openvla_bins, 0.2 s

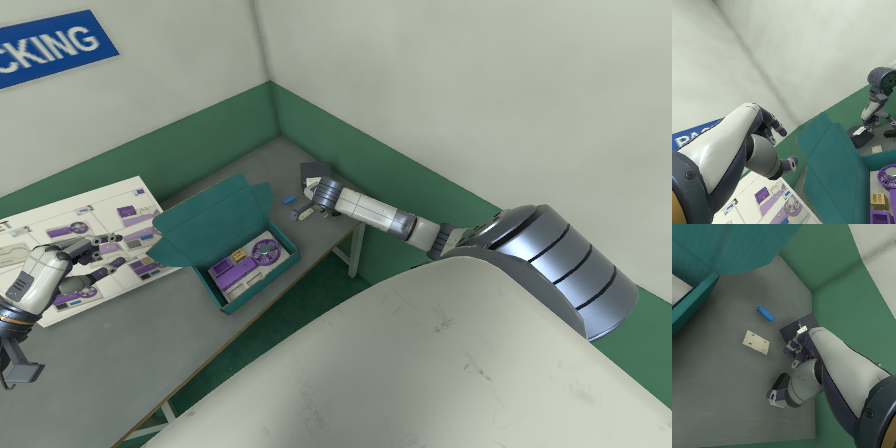R -59 -56 805, 14 44 89, -54 -72 44, 44, tips 15 7 124, 15 87 125, 6 43 75, -10 40 66, -21 39 59. L -438 53 464, 32 -30 90, -23 90 38, 22, tips 15 -21 124, 15 -73 125, 7 -44 74, -10 -40 66, -21 -39 59. Base. Camera 1517, 0 -56 -83

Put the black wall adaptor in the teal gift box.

144 118 139 126 148 148 116 128 128 128 128 128 128 128 128 128 128 128 128 128 128 128 128 128 128 128 128 128 61 128 128 128 128 128 128 128 128 128 128 128 128 128 128 128 128 128 128
